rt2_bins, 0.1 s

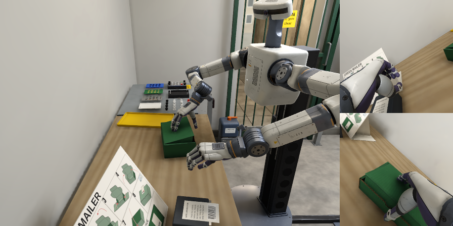R 488 54 949, 3 15 -99, 97 25 7, 96, tips 15 -12 123, 21 108 123, 4 113 124, -12 110 121, -27 99 105. L 511 441 1006, 45 -19 -87, -87 14 -48, 18, tips 16 -34 122, 21 -65 124, 4 -68 124, -13 -72 122, -27 -74 110. Base. Camera 660 1113 1528, -8 -91 -42, -99 10 -3

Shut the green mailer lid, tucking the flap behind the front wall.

0 128 128 127 126 131 128 0 128 128 128 128 127 129 127 127 127 129 125 128 128 128 128 122 144 126 136 116 135 165 128 128 128 128 128 128 128 128 128 128 128 128 128 128 128 128 128 128
